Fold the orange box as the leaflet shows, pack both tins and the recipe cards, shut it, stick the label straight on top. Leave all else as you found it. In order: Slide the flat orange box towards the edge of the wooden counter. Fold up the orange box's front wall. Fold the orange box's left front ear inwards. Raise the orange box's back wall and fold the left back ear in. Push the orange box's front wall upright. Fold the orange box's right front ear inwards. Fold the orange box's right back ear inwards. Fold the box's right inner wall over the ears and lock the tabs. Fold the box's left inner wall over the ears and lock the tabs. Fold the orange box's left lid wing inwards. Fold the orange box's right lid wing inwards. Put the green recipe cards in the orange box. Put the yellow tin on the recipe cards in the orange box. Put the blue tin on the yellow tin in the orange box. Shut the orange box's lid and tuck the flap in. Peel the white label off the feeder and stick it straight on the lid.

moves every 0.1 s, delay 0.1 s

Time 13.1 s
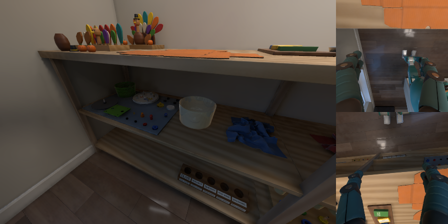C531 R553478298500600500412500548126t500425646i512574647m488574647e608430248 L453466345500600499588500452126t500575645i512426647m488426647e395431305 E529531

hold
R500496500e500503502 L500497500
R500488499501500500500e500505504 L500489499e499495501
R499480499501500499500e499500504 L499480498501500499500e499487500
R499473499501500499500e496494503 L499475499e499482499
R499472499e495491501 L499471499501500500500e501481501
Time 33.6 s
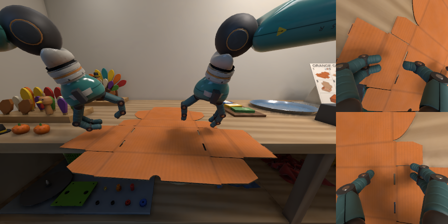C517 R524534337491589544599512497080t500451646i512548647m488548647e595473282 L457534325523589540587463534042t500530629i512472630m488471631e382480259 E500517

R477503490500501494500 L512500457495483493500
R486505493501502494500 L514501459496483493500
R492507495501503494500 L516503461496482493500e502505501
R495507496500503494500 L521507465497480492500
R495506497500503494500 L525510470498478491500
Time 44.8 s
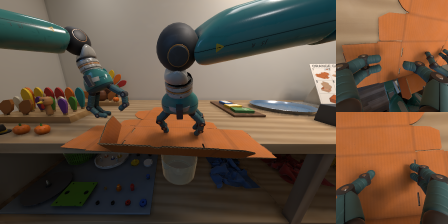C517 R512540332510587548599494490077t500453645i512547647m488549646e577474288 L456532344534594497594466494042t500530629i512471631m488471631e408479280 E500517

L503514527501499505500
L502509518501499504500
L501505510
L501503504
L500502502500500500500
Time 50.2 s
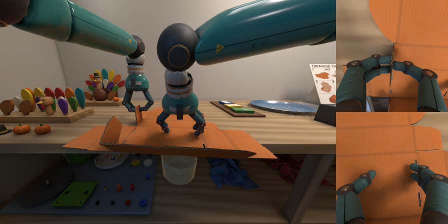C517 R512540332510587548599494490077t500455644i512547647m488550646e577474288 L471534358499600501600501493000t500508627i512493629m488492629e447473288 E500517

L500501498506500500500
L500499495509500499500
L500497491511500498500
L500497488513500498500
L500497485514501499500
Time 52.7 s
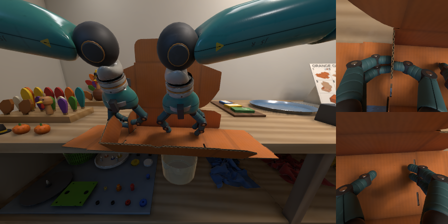C517 R513539332512588546599492489057t500463637i512535637m488538640e577473288 L471538335503588548600501493000t500508627i512492628m488493630e402473277 E500517

R500476496498504503500t500509495i500500501m500498501 Li500511495
R499476489496509508500t500507502i500495502m500494501 L498507500
R498477483494515513500t500495504i500498498m500497496 L498508500
R497480478492519517500t500495499i500498495m500498494
R496482475491522519500t500497496m500500495 L499508500
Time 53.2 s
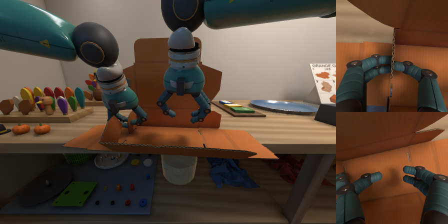C517 R512526324504593537594509468045t500467634i512529632m488530633e582469286 L470539335503588548600501493000t500508627i512493629m488493630e402473277 E500517

R496484475492523520500m500501498
R496488476495523520500t500508495i500496497m500495497
R497493477498524519500t500501499i500499499m500499499
R498497479500525519500t500504499i500495499m500495499
R498500480502525519500t500498501i500501501m500501501
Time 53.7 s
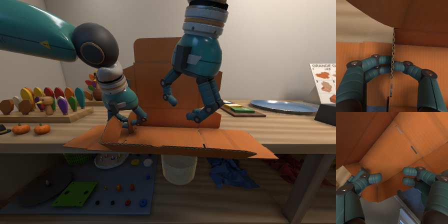C517 R510519310484593534562537430040t500471629i512528630m488528630e593472283 L471539335503588548600501493000t500508627i512493629m488493630e402474277 E500517

R497502481503525518500 Lm500513490
R497503481503525518500
R497506481503523516500
R496513481502517512500
R496520483501510508500
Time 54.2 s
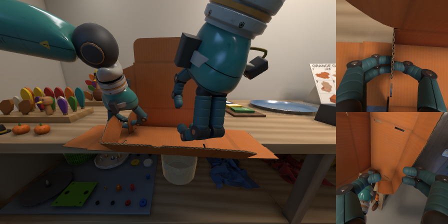C517 R508521300474583549515554417042t500470629i512529630m488529631e596482281 L470539335503588548600501493000t500508627i512493629m488493630e402474277 E500517

R496526489500505504500e496519500
R495527497500502501500e495516500 Le500500501
R495523507
R494516515
R491508516
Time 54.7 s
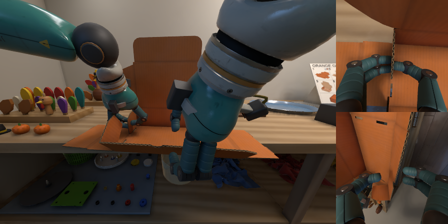C517 R505533300474582551509555417042t500470629i512529630m488529631e594490280 L470539335503588548600501493000t500508627i512493629m488493630e402473277 E500517

R487500514
R484494513
R482492512
R482492513
R483493514
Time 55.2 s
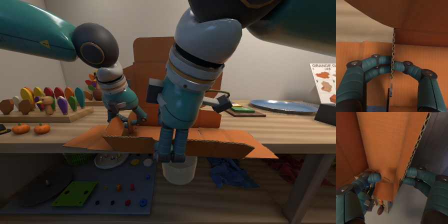C517 R496530306474582551509554417042t500470629i512530631m488529631e586488284 L470539335503588548600501493000t500508627i512493629m488493630e402473277 E500517

R484495515
R485496515
R489498512i500498500 Li500510496m500514489
R493499508
R497500505i500497500
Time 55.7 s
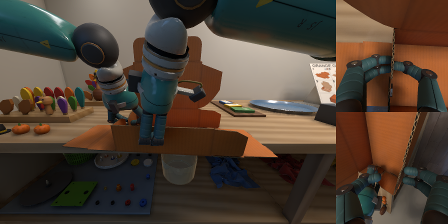C517 R489528313474582551509554417043t500470629i512531631m488529631e579487286 L470539335503588548600501493000t500508627i512493629m488493630e402473277 E500517

hold
hold
R500501501i500496499 L499506500501500499500t500489494m500513490
R499501500 L499506500503500499500t500490495i500508497
L499507501507500498500t500491496i500507498m500512492
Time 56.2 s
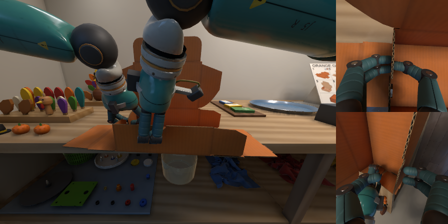C517 R489528313474582551509555417042t500470629i512529631m488529631e579487286 L471539335504586551600500493000t500508627i512493629m488493630e402473276 E500517

R498501500 L499507501511499497500t500492496m500511492
L499507501512499496500
R499501500 L499507501513499496500t500492496i500506497m500510493
L499508502513499496500
L500509502512499496500t500493496i500505497m500509495
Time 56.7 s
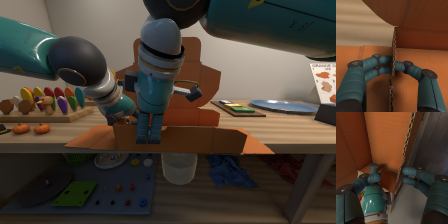C517 R489528312474582551509555417042t500470629i512528630m488529631e578487286 L471539336508571570600495493000t500509628i512493630m488493628e397479273 E500517

Ri500499500 L499511501510499497500
L499514501507500498500
Ri500501500 L499517501505499499500i500506496m500507499
Ri500502500 L499517500503499499500
L499514500
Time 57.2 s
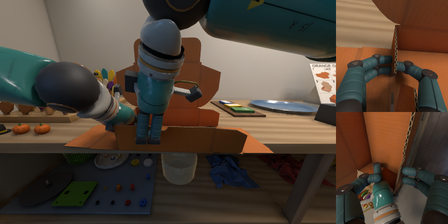C517 R489528312474582551509555417042t500470629i512528630m488529631e578487286 L471541337510561578599493493000t500509627i512494629m488493628e396485272 E500517

L499514500
hold
R500500502
hold
hold
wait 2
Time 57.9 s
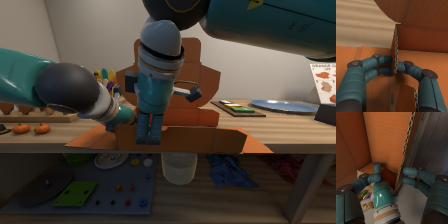C517 R489528313474582551509554417042t500470629i512529630m488529631e578487286 L471541337510562577599492493000t500509627i512493629m488493629e396485272 E500517

R500500502
R500500503
hold
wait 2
R505500500500498500500
R511500498501496500500e515496497
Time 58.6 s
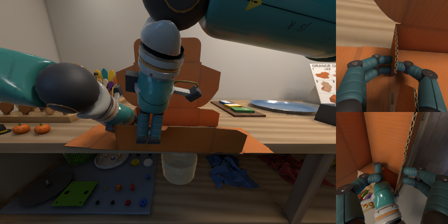C517 R489528313473582551510555417042t500470629i512529630m488529631e580487286 L471541337510562577599492493000t500509627i512493629m488493629e396485272 E500517

R519501497503490499500
R526501496505484498500
R532502494507478498500
R534502493509473498500
R533502493509471499500e555486468
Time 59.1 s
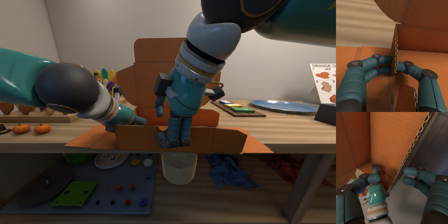C517 R502528310461578549534561429042t500470629i512529630m488529631e603484277 L471541337510562578599492493000t500509627i512493629m488493629e396485272 E500517

R531502493508471500500e550481465
R530502492507471500500
R529503492506472501500
R526502494504475502500e525475473
R522501496503479503500e517478480
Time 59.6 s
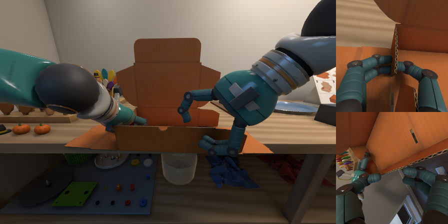C517 R519530305439572532563569464042t500470629i512529630m488529631e624473259 L471541337510562578599492493000t500509627i512493629m488493629e396485272 E500517

R521501498502481502500e513489483
R522503498501482502500e511505484
R522502498501481503500e511516484
R520503497501482503500e508519488
R516501498501486502500e505513492
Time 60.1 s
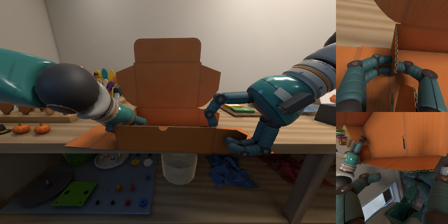C517 R531530303428568510567573490042t500470629i512529630m488529631e631475251 L471541337510562577599492493000t500509627i512493629m488493629e396485272 E500517

R510501499500491501500
R504501500500496501500
hold
hold
hold
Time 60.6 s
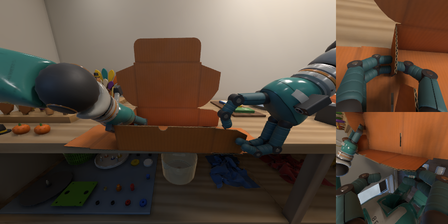C517 R534530301426567503567575498042t500470629i512529630m488529631e631477250 L471541337510562577599492493000t500509627i512493629m488493629e396485272 E500517

hold
hold
R500502501
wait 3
R502501505
R503501510502500500500
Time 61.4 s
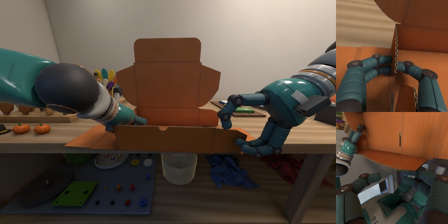C517 R535531302426567503567575498042t500470629i512529630m488529631e631477250 L471541337510562577599492493000t500509627i512493629m488493629e396485272 E500517

R502500517504500499500
R499499524506501499500
R492498527507501500500
R486498528508500500500
R480498527506500500500
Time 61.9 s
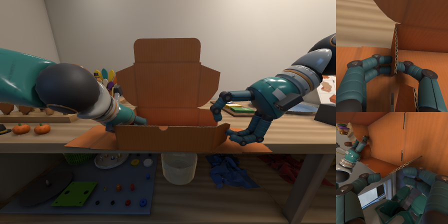C517 R532530314426566511567574506043t500470629i512530630m488529631e627480256 L471541337510562578599493493000t500509627i512493629m488493629e396485272 E500517

R477498525504500500500
R476498521i500499501
R475498516
R473500507497500500500
R472503497493500500500
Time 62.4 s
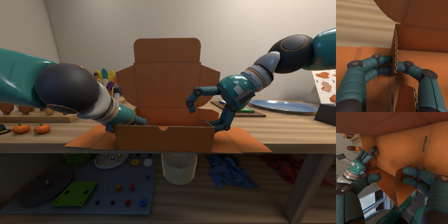C517 R518529323426566512567574508043t500470629i512529631m488530631e617483267 L471541337510562578599493493000t500509627i512493629m488493629e396485272 E500517

R475504490491501500500i500500499m500499500e486498513
R480504486491501500500e491497509
R486503487494500500500e495499505
R493503491496500501500e498501502
R497501496e499500500
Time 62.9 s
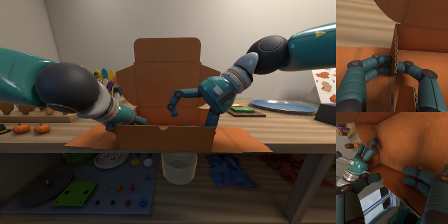C517 R509530316426567504567574498042t500470629i512529630m488529631e612482271 L471541337510562578599492493000t500509627i512493629m488493629e396485272 E500517

R499501500499500500500e499500500
hold
hold
hold
R505500506502500500500
R511498512504500500500
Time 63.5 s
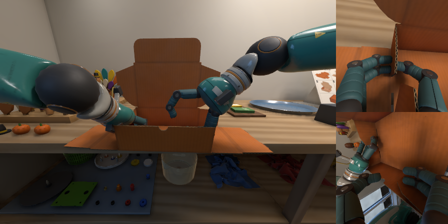C517 R509530316426567503567574497042t500470629i512529630m488529631e612482271 L471541337510562578599492493000t500509627i512493629m488493629e396485272 E500517

R521496516507500500500
R529493517510500499500
R529489512511501494500
R523484506511502490500
R511480502511503484500
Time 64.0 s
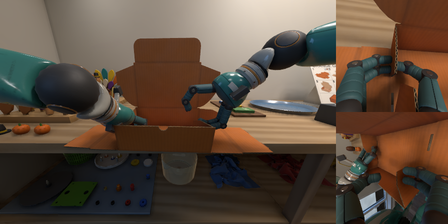C517 R521525323430570515571570509042t500470629i512529630m488529631e619476265 L471541337510562578599492493000t500509627i512493629m488493629e396485272 E500517

R500478502513505480500
R494478508515508479500
R491481514516510480500
R490482520517511481500
R489483525518512482500
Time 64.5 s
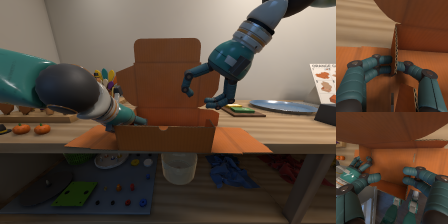C517 R521514328462581544592536513042t500470629i512529630m488529631e609460273 L471541337510562578599492493000t500509627i512493629m488493629e396485272 E500517

R488484527519512483500
R488484527519512483500
R490486529516510485500
R492491531512508489500
R496497533508505493500
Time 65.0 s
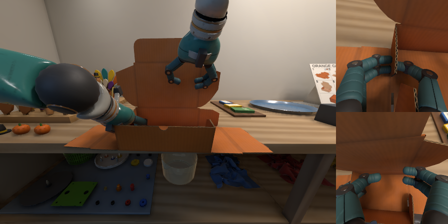C517 R516504343497568573600505500042t500470629i512529630m488529631e588455283 L471541337510562578599492493000t500509627i512493629m488493629e396485272 E500517

R499501535
R501504532501500499500
R502505523i500501501
R501502505i500502502
R500500487i500501501e504494498
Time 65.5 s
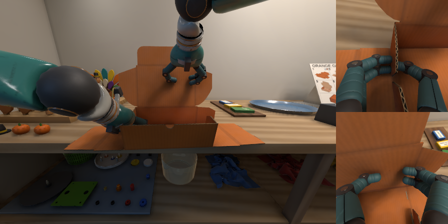C517 R515505357503564577600500497042t500469629i512529630m488529631e583457285 L471542337510561578600493493000t500509627i512493629m488493629e397486272 E500517

R502499471499499501500
R505500463497498502500
R514505467492495504500
R523512475487491506500
R531518482484487508500
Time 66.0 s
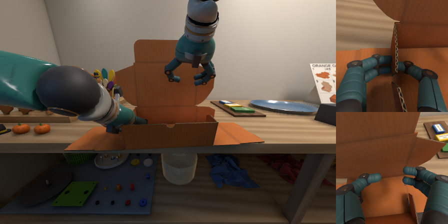C517 R520505341495570571600504502042t500470629i512529631m488529631e597455279 L471541337510561578600493493000t500509627i512493629m488493629e397486272 E500517

R536521486482485509500
R538522488482485510500
R536522490482485511500
R531521496485483510500
R526519502489481510500
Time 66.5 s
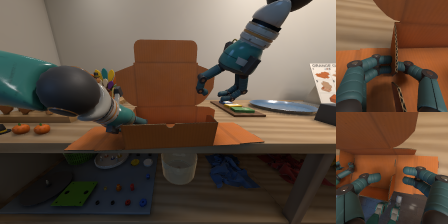C517 R539517333465585540593526525042t500470629i512529631m488529631e619460264 L471542337510561578600493493000t500509627i512493629m488493629e396486272 E500517

R520518509493478510500
R515517514496477510500
R511517517497476511500
R509516519498477511500
R503515522500479510500
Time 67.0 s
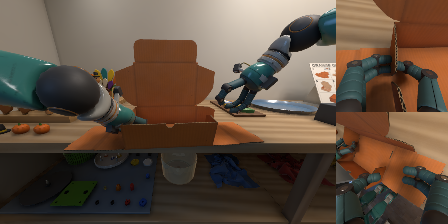C517 R548526339439578511569547555042t500470629i512529631m488529631e616475268 L471542337510561578600493494000t500509627i512493629m488493629e396486272 E500517

R496513523501482508500
R485510520500488506500
R477507516500493504500
R479504509
R484502504
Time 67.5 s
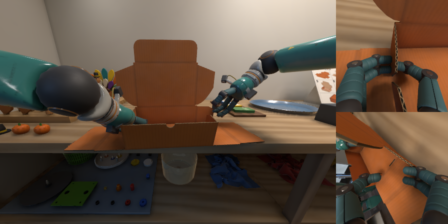C517 R541531347428570494547555569042t500470629i512529631m488529631e599484279 L471541337510561578600493494000t500509627i512493629m488493629e397486272 E500517

R492501502500500500500
hold
hold
hold
R502499497
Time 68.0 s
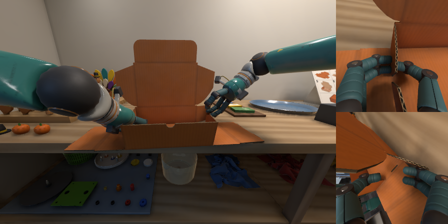C517 R538531348428570494547555569042t500470629i512529631m488529631e598484280 L471542337510561578600493494000t500509627i512493629m488493629e396486272 E500517

R504495492i500500499 L499511499
R505490487500501500500
R505487482500503499500e526487485 L499512499
R500485482500507497500 L499513499
R492483483500513496500i500500501
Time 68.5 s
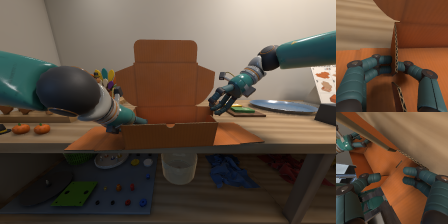C517 R540526341429571497551554568042t500470629i512529630m488529631e610478273 L471542337510561578600493494000t500509627i512493629m488493629e397486272 E500517

R486484485500518496500 L499514499
R482482487500520495500
R480482488500521494500
R479483488501522494500
R477484491502521494500
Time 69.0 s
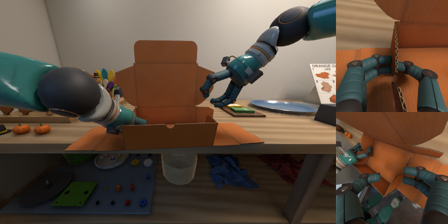C517 R531516334440577522576546546042t500470629i512529631m488529631e617464267 L471542337510562578600493494000t500509627i512493629m488493629e397486272 E500517

R474484495504519493500
R469485504508517491500
R464486511513516489500
R460487517516514487500
R458487520517513486500
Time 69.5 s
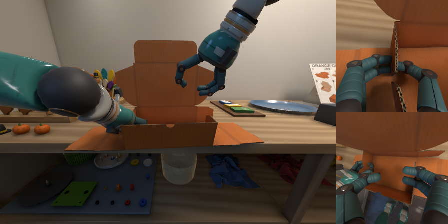C517 R515508335465578551594526524042t500470629i512529631m488529631e599451277 L471542337510562578600493494000t500509627i512493629m488493629e397486272 E500517

R460488521517513487500e435487524
R463489522516511489500
R472493526512508491500
R483497529507505494500
R492500531
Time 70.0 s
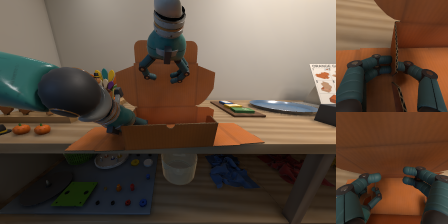C517 R496502348493565575600501509042t500470629i512529631m488529631e570448285 L471542337510562578600493494000t500509627i512493629m488493629e397486272 E500517

R497502533
R498505533
R498506529
R501505519
R504503505i500501500
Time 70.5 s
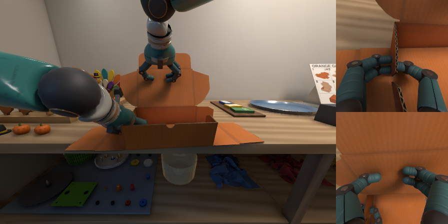C517 R494503363494565576600500508042t500470629i512529630m488529631e564452287 L471542337510562578600493494000t500509627i512493629m488493629e397486272 E500517

R511499487
R516497471
R520496465i500502501e530485492
R524497465498499501500
R529502471493495503500
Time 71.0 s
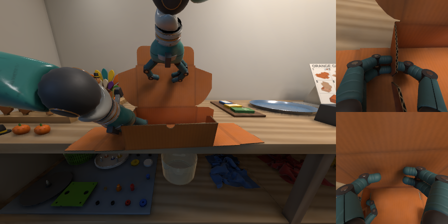C517 R502501351493564576600500509042t500470629i512529630m488529631e577447284 L471542337510562578600493494000t500509627i512493629m488493629e397486272 E500517

R535509480489492504500i500499500
R541514489486490505500
R544517494484489506500
R544518496484488506500
R544518497484487507500
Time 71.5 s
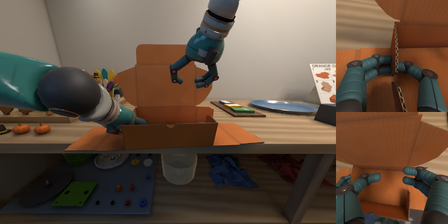C517 R523508342476578557596513523042t500470629i512529631m488529631e605450273 L471542337510562578600493494000t500509627i512493629m488493629e397486272 E500517

R543518498484487507500
R540519500486486507500
R531519504489483507500
R524519509491481508500
R517519514493478509500
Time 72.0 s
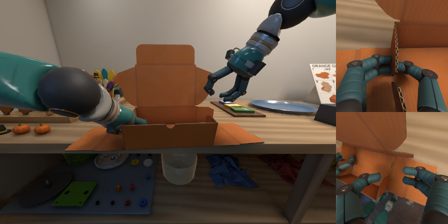C517 R544518341453585526584533543042t500470629i512529631m488529631e616462268 L471542337510562578600493494000t500509627i512493629m488493629e397486272 E500517

R511520517496477510500
R508519517498479509500
R508517516498481508500
R507513513498485507500
R505510509499490505500
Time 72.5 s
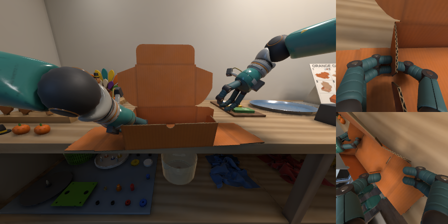C517 R549527348435576498555550567042t500470629i512529631m488529631e602477278 L471542337510562578600493494000t500509627i512493629m488493629e397486272 E500517

R503506505500494502500
hold
R501501502
hold
hold
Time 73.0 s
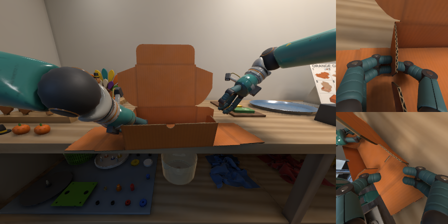C517 R550529349433574492548552571042t500470629i512529631m488529631e598479280 L471542337510562578600493494000t500509627i512493629m488493629e397486272 E500517

R499501504501501501500
R498502507503501503500
R496503512507502506500
R494504517510503508500
R489505516509502508500
